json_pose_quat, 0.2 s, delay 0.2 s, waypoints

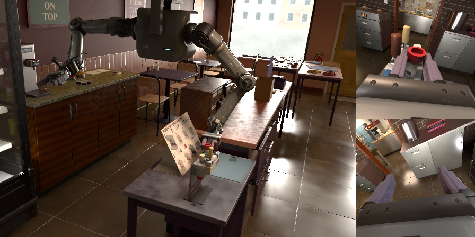R 497 -400 462, 96 14 -24, 9 -97 -22, 94. L 278 415 237, 98 18 -6, 18 -98 0, 36. Base. Camera 1648 908 860, -85 -41 -32, -45 89 6
{"right": {"position": [0.497, -0.400, 0.462], "rotation": [0.117, -0.787, 0.032, -0.605], "gripper": 0.094}, "left": {"position": [0.278, 0.415, 0.237], "rotation": [0.063, -0.727, -0.067, -0.681], "gripper": 0.036}, "base": [0.000, 0.000, 0.000]}

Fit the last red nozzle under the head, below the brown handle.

{"left": {"position": [0.250, 0.414, 0.253], "rotation": [0.063, -0.728, -0.067, -0.679], "gripper": 0.032}}
